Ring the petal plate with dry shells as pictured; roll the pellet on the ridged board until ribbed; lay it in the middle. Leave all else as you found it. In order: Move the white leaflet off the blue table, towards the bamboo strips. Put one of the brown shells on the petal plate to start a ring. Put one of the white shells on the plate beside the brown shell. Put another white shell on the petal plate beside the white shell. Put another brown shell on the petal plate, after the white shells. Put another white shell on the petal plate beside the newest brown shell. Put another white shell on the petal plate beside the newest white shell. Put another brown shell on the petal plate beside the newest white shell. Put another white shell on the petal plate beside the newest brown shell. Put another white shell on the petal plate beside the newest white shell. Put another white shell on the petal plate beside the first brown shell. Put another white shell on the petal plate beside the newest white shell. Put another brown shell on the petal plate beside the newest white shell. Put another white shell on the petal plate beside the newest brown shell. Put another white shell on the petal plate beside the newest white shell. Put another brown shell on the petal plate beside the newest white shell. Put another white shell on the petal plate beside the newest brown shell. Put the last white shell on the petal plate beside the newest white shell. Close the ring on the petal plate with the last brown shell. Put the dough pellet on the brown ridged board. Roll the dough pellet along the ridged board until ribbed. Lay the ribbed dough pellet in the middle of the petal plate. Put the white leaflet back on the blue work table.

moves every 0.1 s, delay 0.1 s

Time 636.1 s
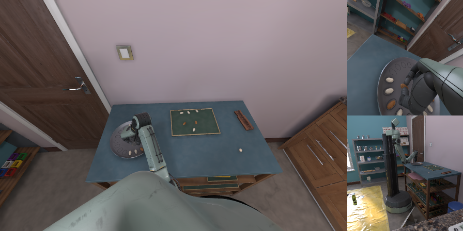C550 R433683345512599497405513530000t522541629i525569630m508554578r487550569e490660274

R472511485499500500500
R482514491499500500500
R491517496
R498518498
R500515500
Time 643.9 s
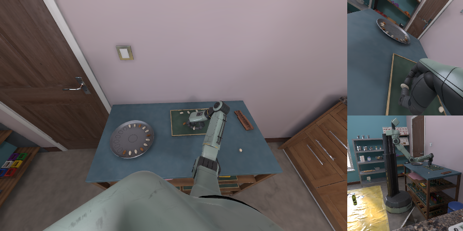C550 R534688382500600501407500536000t522541628i524569630m508552581r487549573e533647297

R500489500m500501498
Rm500501498r499501498
R500500500
hold
R499499500
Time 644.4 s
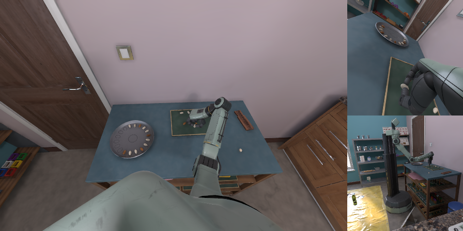C550 R534684382500600500407500536001t522541628i525568630m508553578r486551569e533646298

R491499497499501500500
R480498494499501499500
R467498490500502499500
R456499486500503499500
R450500484499503499500
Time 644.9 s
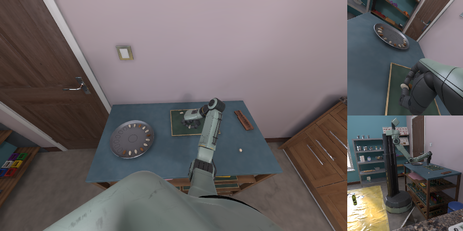C550 R521683377502600500408502539001t522541628i525568630m508553578r486551569e526652292

R449500484499503499500
R449500484499504499500
R449500484499504499500
R449501484499503499500
R448501484499503499500
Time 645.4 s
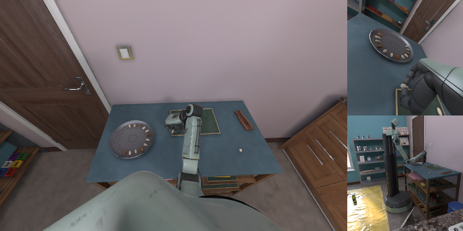C550 R492683368505600498411505545001t522541628i525568630m508553578r486551569e513659282

R449500484499503499500
R449500484499503499500
R449500483499503499500
R449500484499503500500
R448500484500503500500
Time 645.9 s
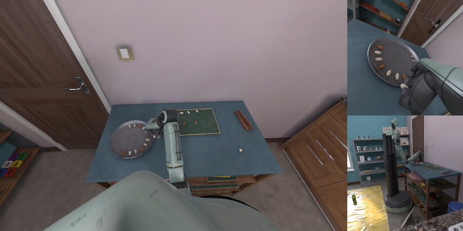C550 R464683359508600495414509551001t522541628i525568630m508553578r486551569e502661275

R449500484499503499500
R449500484499504499500
R449500484499504499500
R449500484500503499500
R449501484500503500500t501503499i500496498
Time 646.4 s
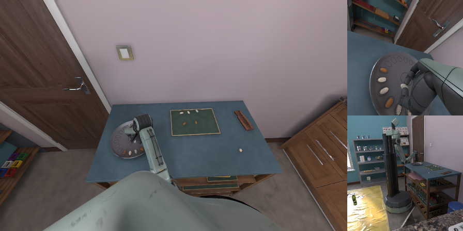C550 R435683350511599493418513556001t522541628i525568630m508553578r486551569e492661273

R452504485499503500500
R457507487499502500500
R468511490500502500500
R479514493
R490517496
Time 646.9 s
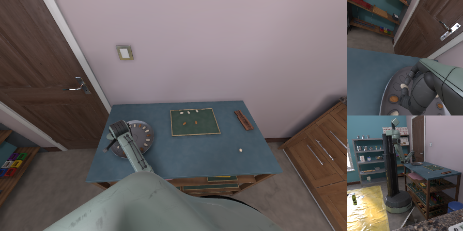C550 R414688343512599492421514560001t523541628i525568630m508553578r486551569e484660271

R498518499
R501515500
R501511500t501503500i501498499
R501506500t500501500i500499500
R501501500500500500500t500499500i500501500
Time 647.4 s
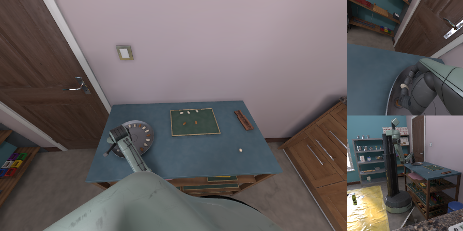C550 R414695343511599492421514560001t523541629i525568630m508553578r486551569e485661269

hold
Rt500499499
Rt500499500i500501500
Rt500497500i499503500
Rm500500501r500500501
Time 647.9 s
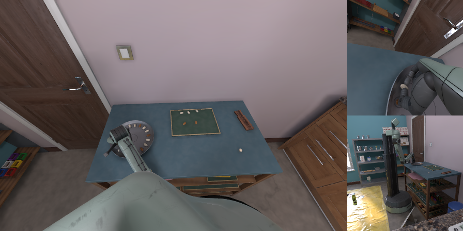C550 R414695343511599492421514560004t522539629i524570630m508553578r486551569e485661270

Rt500499500i499504500m500499506r500499505
Rt500501500m500499508r500499506
Rm500499508r501499507
Rm500500506r501499506
Rm500500503
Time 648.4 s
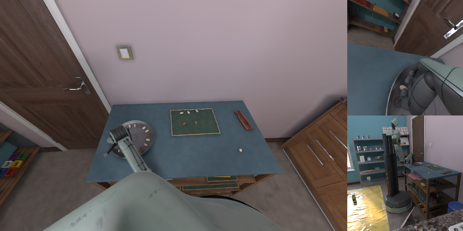C550 R414695343511599492421514560005t522538629i524574630m508552587r487549578e485661270

Rm500501502
Rm500501502
R500499500
R500495500
R500490500
R500483500
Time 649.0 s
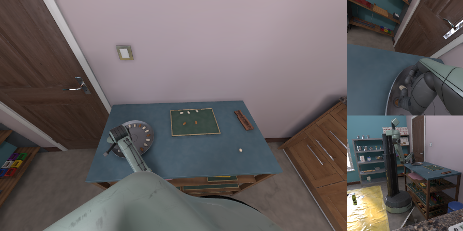C550 R414693343511599492421514560006t522538629i524574630m508553590r487549579e484660270

R501478501
R508477506500502500500
R517480513500504500500t500498500i500502500
R528484521500506501500t500497500i500503500
R536488527500507501500
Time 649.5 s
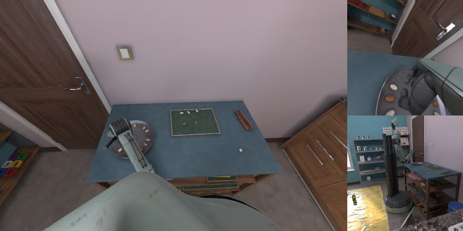C550 R421682349510599492424513564008t522537629i524576630m508553590r487549579e485659274

R541494531501508501500
R543499532501509501500
R543500532501509501500
R543500533502508500500
R543500533502508500500
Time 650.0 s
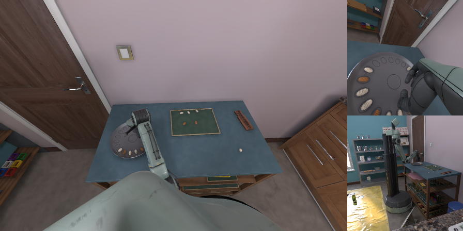C550 R444680367506600492435510576010t522536629i524577630m508553590r487549579e493658280

R544499532502509500500
R544499532502509500500
R543500532502509501500
R543500532502509501500
R543500533502509500500
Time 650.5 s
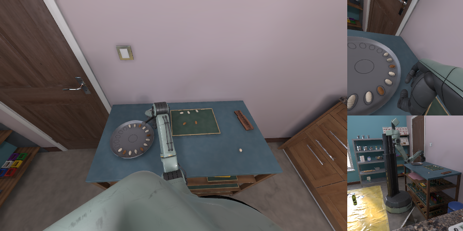C550 R468680385503600494449507586010t522535629i524577630m508553590r487549579e501655288

R543500532502508500500
R543499532503508500500
R543499532503509500500
R543500532502509500500
R543500532502509500500
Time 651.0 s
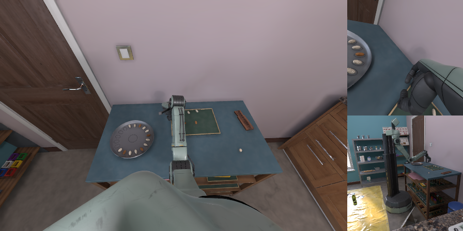C550 R492680403501600496464504593010t522535629i524577630m508553590r487549579e509650298

R543499532503509500500
R540499530503508500500
R536499527502508500500
R527500521502506500500
R517500514502504499500
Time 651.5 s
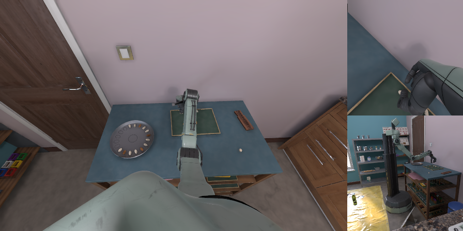C550 R513680419499600499478501597010t522535629i524577630m508553590r487549579e516641308

R508499506
R501499501
hold
hold
R500515499
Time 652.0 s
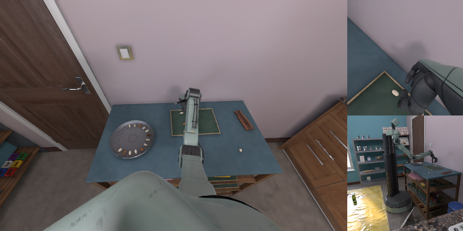C550 R515680421500600500479500598010t522535629i524577630m508553590r487549579e517640308

R500530499
R500534498
R500528499
R500519499
R500510499
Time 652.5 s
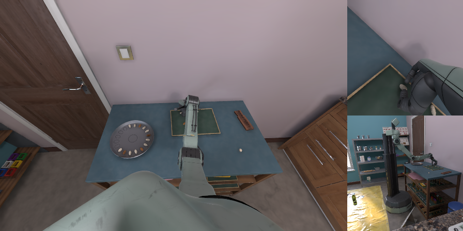C550 R515695420500600500479500598010t522535629i524577630m508553590r487549579e517642306

R500505499
hold
hold
R500502500t500502500i500499500
Rt500505500i500496501
hold
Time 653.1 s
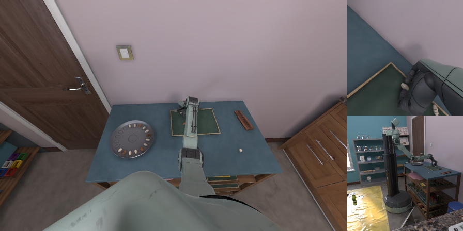C550 R515696420500600501479499598008t522537629i524576630m508553590r487549579e517643306

Ri500496501
Ri501495500
Rt500501500i501495500
Rt500502500
Rt500503500i500497500
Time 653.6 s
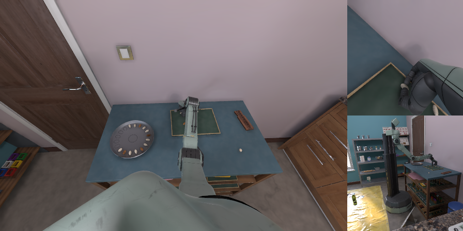C550 R515695420500600501479499598001t522541629i525570631m508553590r487549579e517643306

Rt499500500i500499500
Rt500501499i500497498m500500499
Rt501502498i501496497m500499496r500500497
R500498499i501496498
R500491499t501503499m500500496r500500496
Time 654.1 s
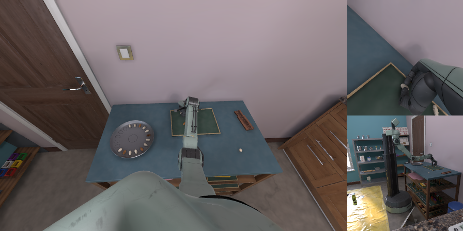C550 R515695420500600500479500598000t523541628i525569630m508552587r487549577e517643306

R500483499m500500496r500500497
R500477500m500500496r500500497
R500477500t500504498i500497499m500500496r500500497
R500480500m500500496r500500497
R500489500
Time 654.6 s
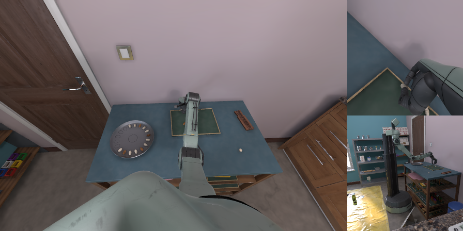C550 R515684420501600500479500598000t523541628i524569631m508552580r487549572e517642307

Rm500501497r500501498
R500500500
hold
R499499499i501496499r499501499
R492499494500499501500
R482499488499498500500
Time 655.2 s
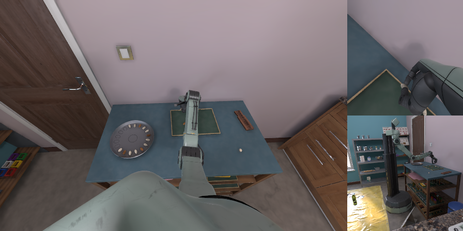C550 R514683419500600500479500598000t523541628i525568631m508553578r486550570e516642306

R471498481499497499500
R461499475498496500500
R456499472498496500500
R455500471498495500500
R454500471498495500500
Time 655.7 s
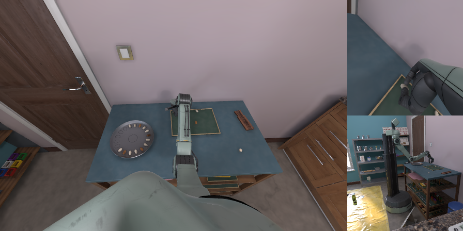C550 R495683407501600498473502596000t522541628i525568631m508553578r486550570e508650297

R454500471498496500500
R454501470497496499500
R454500470497495500500
R454500471498495500500
R454500471498495500500
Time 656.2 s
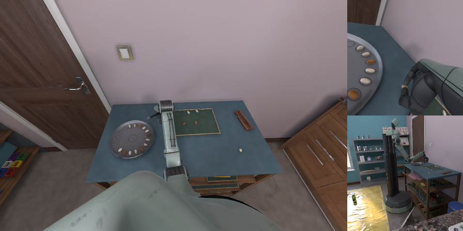C550 R470683390502600495465505593000t522541628i525568631m508553578r486550570e499656287

R454500471498495500500
R454500470497496499500
R454500471498496499500
R454500471498495500500
R455500470498495500500
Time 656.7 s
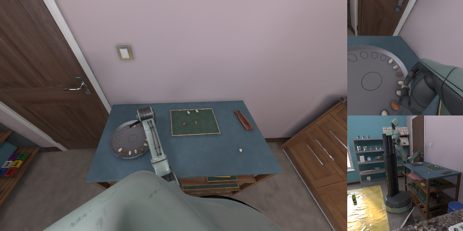C550 R444683374505600492457509590000t522541628i525568631m508553578r486550570e490657280

R455500470498496500500
R454500471498496500500
R455501472498495500500
R457504473498495500500
R462508475498496499500
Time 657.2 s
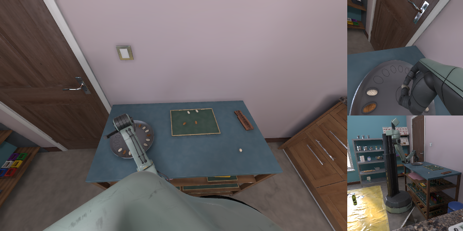C550 R419683357506599490449512585000t522541628i525568631m508553578r486550570e481657276

R471511481
R481513488499498501500
R491517494
R498519498
R501515500
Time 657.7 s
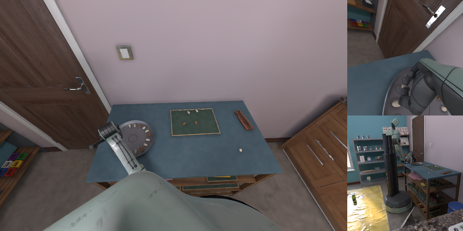C550 R408691349508599488446514583000t522541628i525568631m508553578r486550570e478657273

R501510500t500503499i500497498
R500505500t500501500i500499500
Rt500499500i500501500
R500500500
Rt500499500i500501500
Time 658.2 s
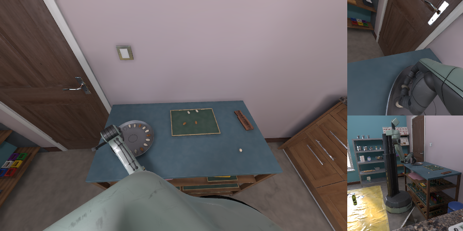C550 R408695350507599488446514583001t522541629i525569631m508553578r486550570e479658272

Rt500498500i500502500
Rt500496500i499506500m500499504r500499504
Rt500497500i499505499m500500507r500499506
Rt500499500m500500507r501498507
Rm500500507r501499506
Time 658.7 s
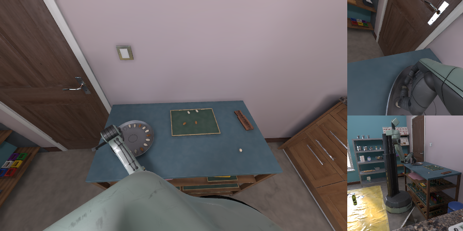C550 R408695350507599488446514583007t522537629i524574631m508553583r486549574e479658272

Rt500501500m500500505
hold
Rr500500501
hold
Rm499500501
R500499500
R500495500m500500501
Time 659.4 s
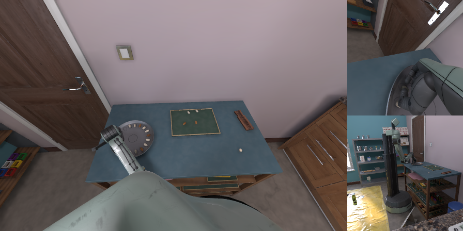C550 R408695350507599488446514583006t522538629i524575630m508553589r487548579e479658272

R500489500
R500483500
R502478500
R509477503
R518480508501499500500t500498500i500502500
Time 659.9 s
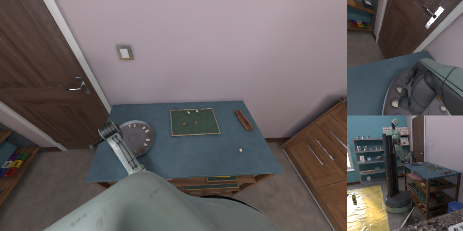C550 R409685350507599488446514583006t522538629i524575630m508553590r487548579e478657274

R530484513501498500500t500497500i500503500
R540488516501498500500
R546494518501498501500
R548499518501498501500
R547500519501498500500
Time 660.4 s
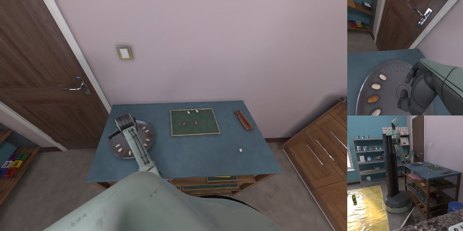C550 R431680359506599491443510581010t522535629i524578630m508553590r487548579e487659276

R547500519501498500500
R547500519501498501500
R548500519501497501500
R548500519501497500500
R547500519502498500500
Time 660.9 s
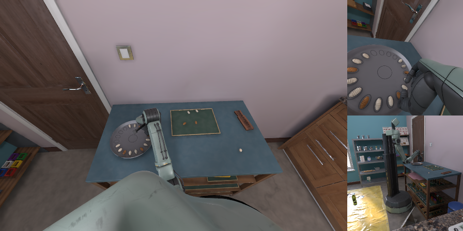C550 R457680370504600493438508578010t522535629i524578630m508553590r487548579e498659279

R547500519502498501500
R547500519501498501500
R548500519501498500500
R548500519501498500500
R547500519502498501500
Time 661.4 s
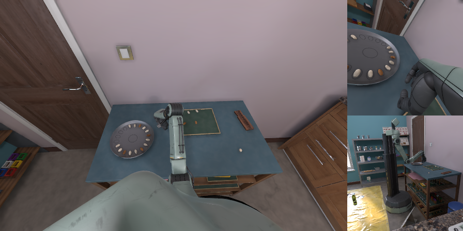C550 R484680381503600496435504576010t522535629i524578631m508553590r487548579e508657285

R547500518502498501500
R548500518501498500500
R547500518501498500500
R544500518501498501500
R540500516502498501500
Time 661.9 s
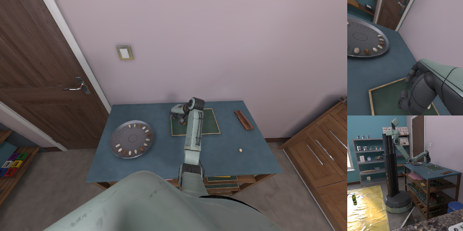C550 R509680391500600499432501573010t522535629i524578631m508553590r487548579e519652294

R530499512
R519499508
R509499504
hold
hold
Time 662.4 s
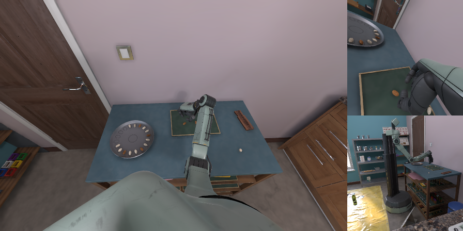C550 R519680395500600500431500572010t522535629i524578630m508553590r487548579e524648297

R500515500
R500530500
R500534499
R500529499
R500519500
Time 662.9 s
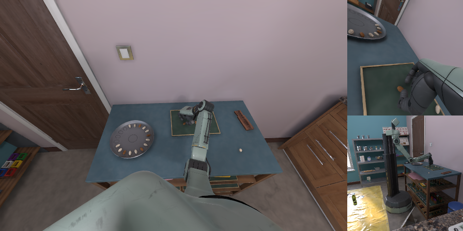C550 R519693395500600500431500572010t522535629i524578630m508553590r487548579e523650295

R500510500
R500504499
hold
hold
R500501500t500502500i500499500
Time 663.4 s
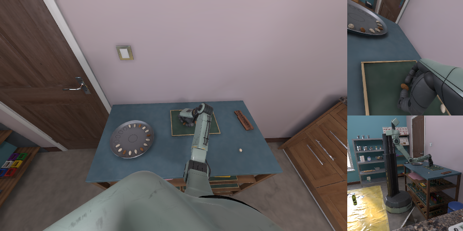C550 R519696395500600500431500572010t522535629i524578630m508553590r487548579e523651294

Rt500505500i500495500
hold
hold
Ri500496501
Ri500496501
Rt500501500i500496501
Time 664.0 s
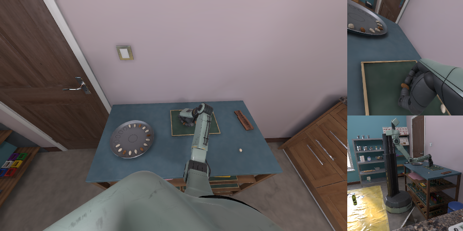C550 R519696395500600500431500572002t522540629i524572630m508553590r487548579e523651294

Rt500503500i500497500
Rt500500499i500499499
Rt500502498i500498498m500500497r500500498
Rt501502498m500499496r500500496
R500496500t501504499i501497499
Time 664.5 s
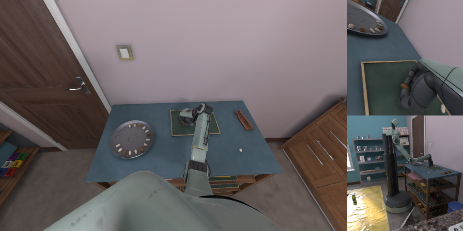C550 R519696395500600500431500572001t522541628i524569629m508553587r487548577e523651294

R500490500m500500496r500500496
R500482500t500503499m500500496r500500497
R500477500i500497499m500500496r500500497
R500477500m500500496r500501497
R500480500m500500496r500501497
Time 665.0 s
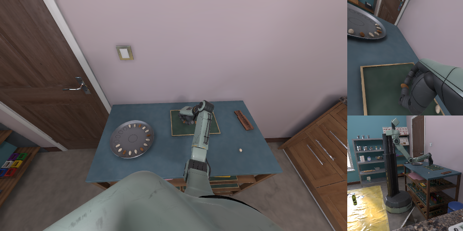C550 R519687395500600500431500572000t522542628i524569630m508552582r487549572e524650296

R500488501
Rm500501498r499501498
hold
hold
R491499497500501500500
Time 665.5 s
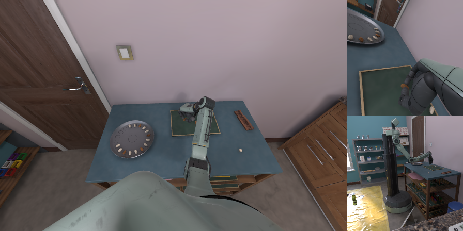C550 R519684395500600500431500572000t522541628i524569630m508553578r486550569e524649296

R481498493500503500500
R468498489499505499500
R458499487499506499500
R453500486499506499500
R452500485498506499500
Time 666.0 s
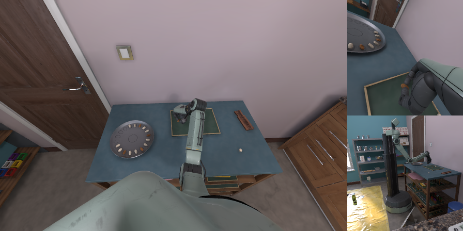C550 R503683390501600499437502578001t522541628i524569630m508553578r486550569e515655289

R452500484498506499500
R452500484498506499500
R451500484498506500500
R451500484499506500500
R451500485499506499500
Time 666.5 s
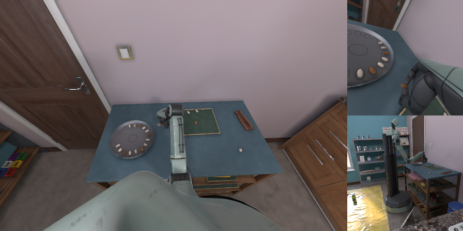C550 R476683381503600495447505585001t522541628i524569630m508553578r486550569e503659282

R451500485498506499500
R451500484498506500500
R452500484499506500500
R452500485499506500500
R451499485498507500500
